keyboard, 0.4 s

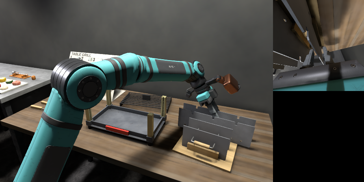R 358 453 769, 49 81 -33, 54 1 84, 31. Base. Camera 546, -1 39 92, 100 2 0

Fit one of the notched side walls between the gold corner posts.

> s1 x27
